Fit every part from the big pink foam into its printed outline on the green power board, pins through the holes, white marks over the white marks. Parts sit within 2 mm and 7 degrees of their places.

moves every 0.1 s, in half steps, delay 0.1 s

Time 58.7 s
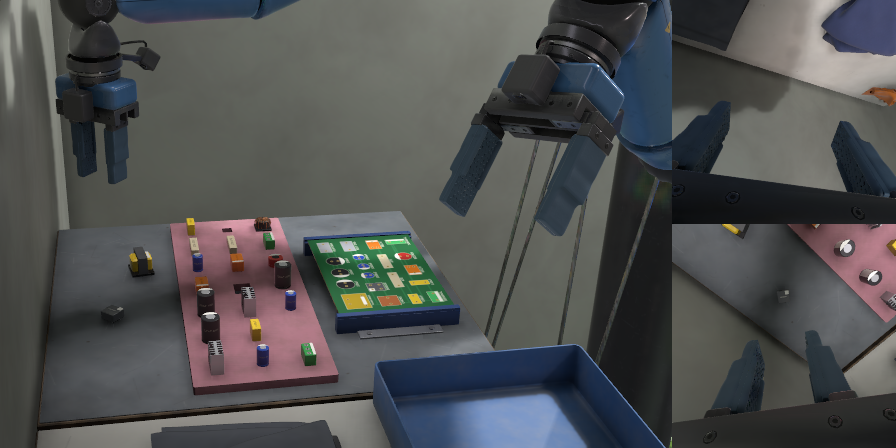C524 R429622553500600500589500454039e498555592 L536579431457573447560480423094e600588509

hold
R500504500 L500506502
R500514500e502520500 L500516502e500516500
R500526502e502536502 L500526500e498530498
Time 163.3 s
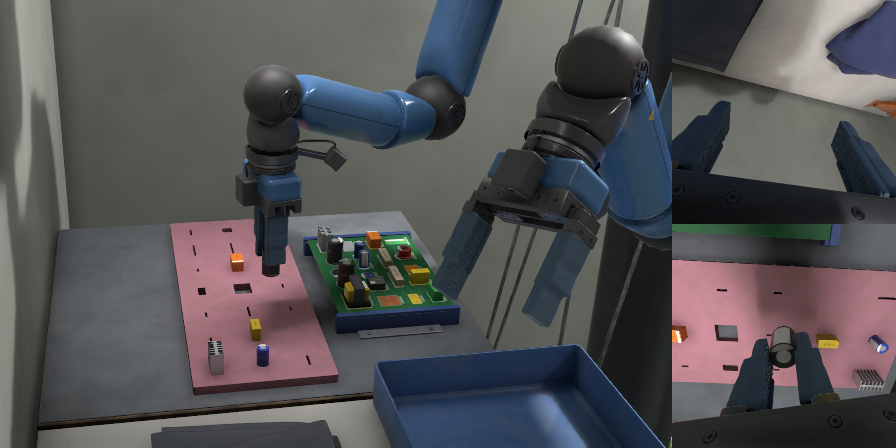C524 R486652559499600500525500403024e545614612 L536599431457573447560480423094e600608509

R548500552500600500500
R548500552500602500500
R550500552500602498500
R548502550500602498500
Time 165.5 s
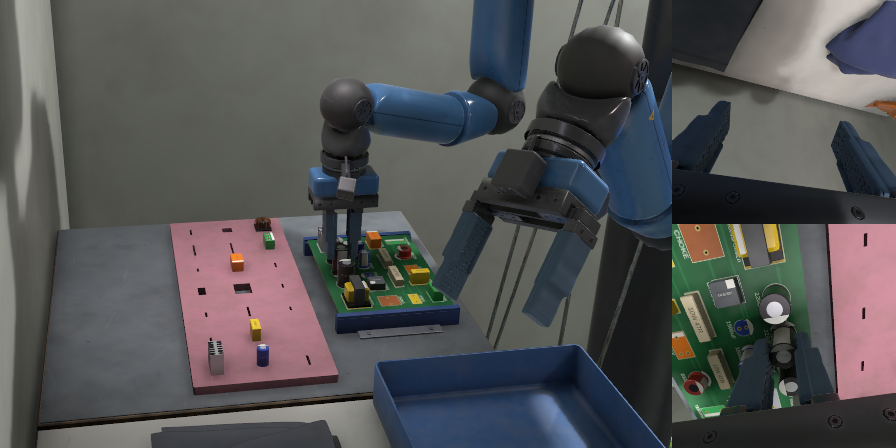C524 R508663583500600500402500479024e569617633 L536599431457573447560480423094e600608509

R500506500
hold
hold
R500500500500502500510
R500500500500502500506
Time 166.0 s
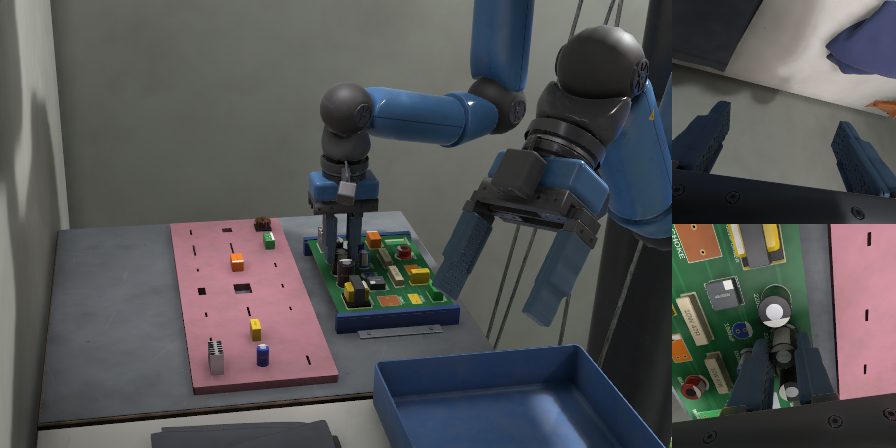C524 R508664583500600500402500479024e569617633 L536599431457573447560480423094e600608509

R500500500500500500500
hold
hold
hold
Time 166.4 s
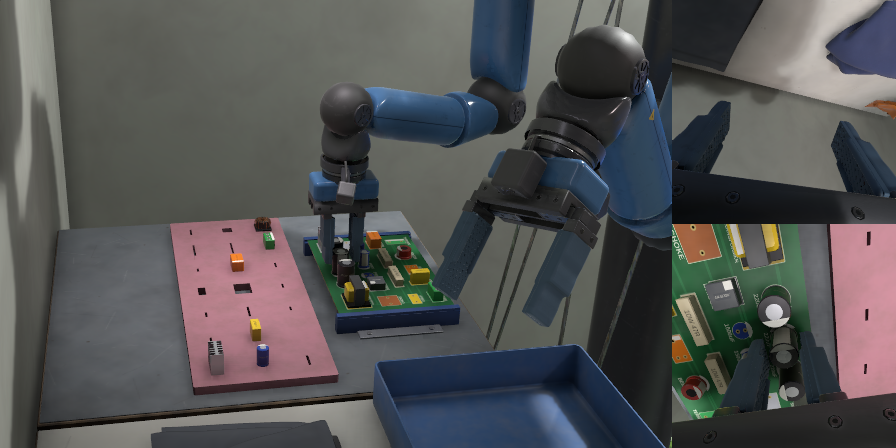C524 R508664583500600500402500479030e569617633 L536599431457573447560480423094e600608509

R500498500
R500488500
R500478500
R500474502
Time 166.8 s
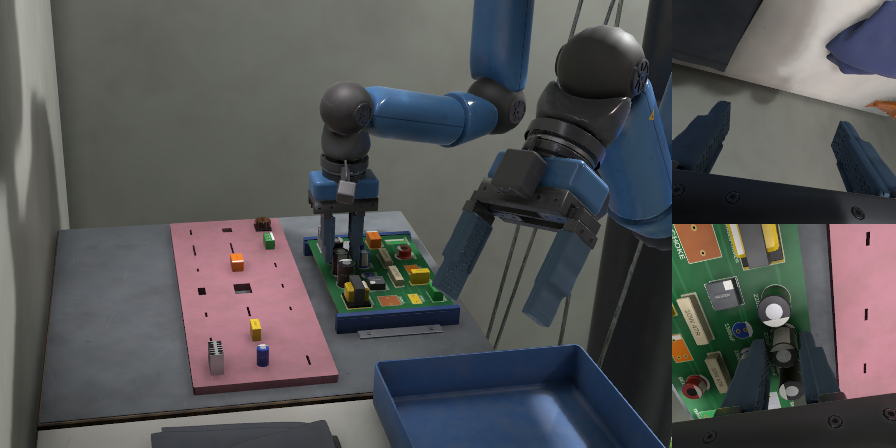C524 R508662583500600500402500479030e569617633 L536599431457573447560480423094e600608509

R496476506500500500503
R485486515
R471496529
R454500548
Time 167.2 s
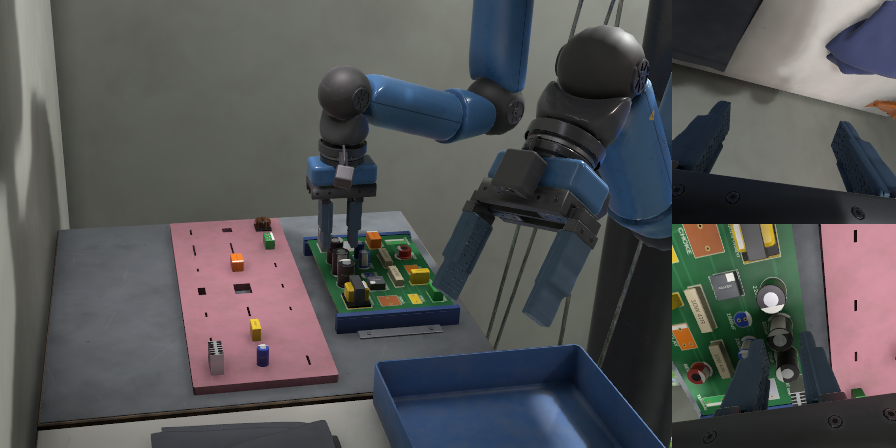C524 R506658585500600500402500479033e568617632 L536599431457573447560480423094e600608509

R440500562
R427504573
R421512579
R427524571
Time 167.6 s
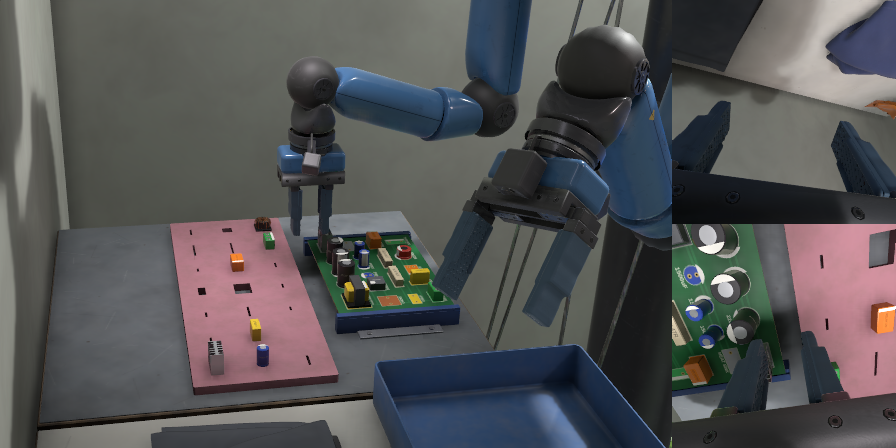C524 R492659599500600499402500479033e563617629 L536599431457573447560480423094e600608509

R442534560
R462530541
R477520525
R490510512
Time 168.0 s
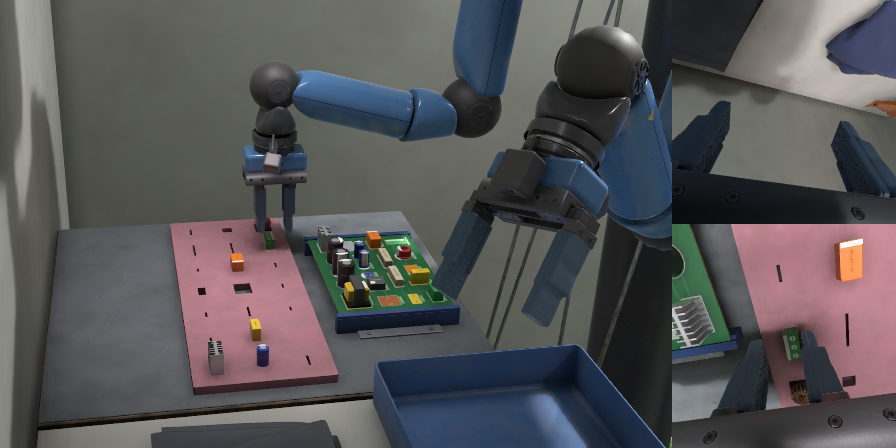C524 R481666611500600500402500479033e558617628 L536599431457573447560480423094e600608509

hold
hold
hold
hold
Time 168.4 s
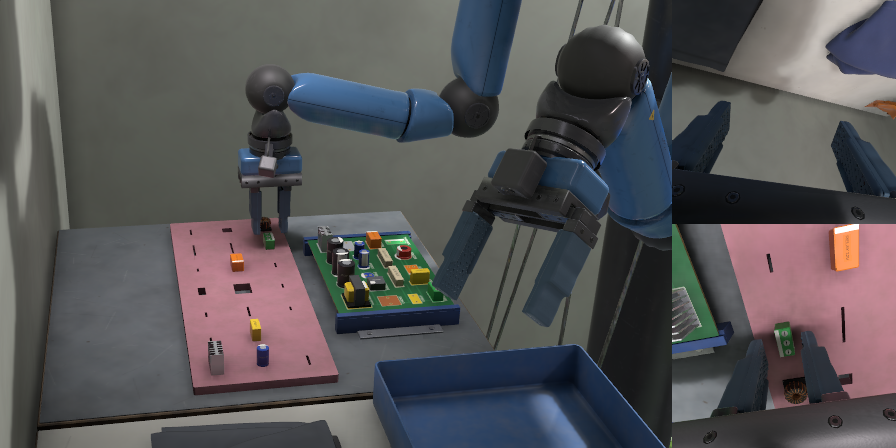C524 R480666611500600500402500479033e558617628 L536599431457573447560480423094e600608509

R498508500500498500500
R498516500
R500520500
R502522500
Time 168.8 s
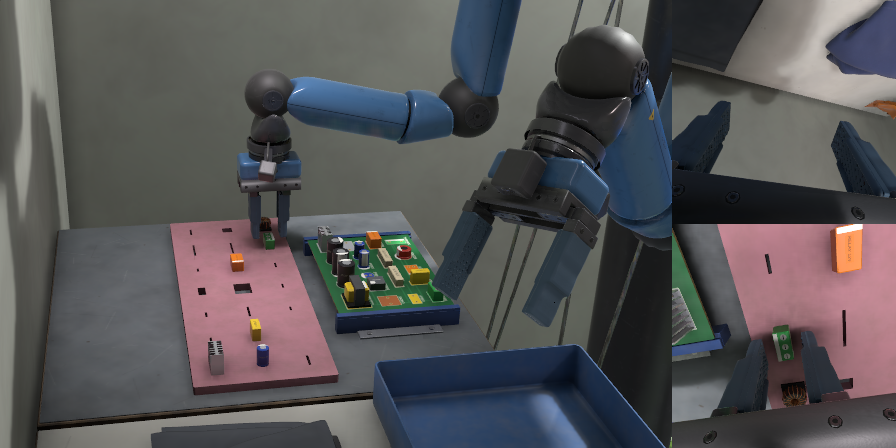C524 R480669611500600500402500478033e558617628 L536599431457573447560480423094e600608509

R500516500
R500510500500500500478
hold
hold
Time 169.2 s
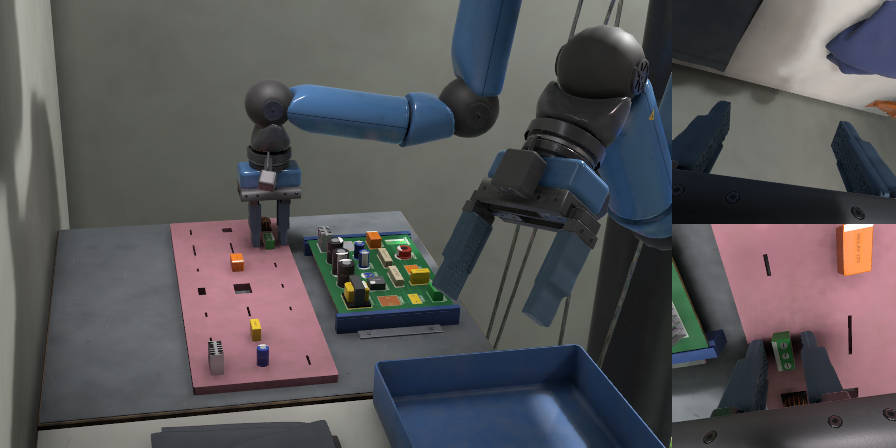C524 R480672611500600500402500478032e558617628 L536599431457573447560480423094e600608509

hold
hold
hold
R500498500
R500488500500500500496
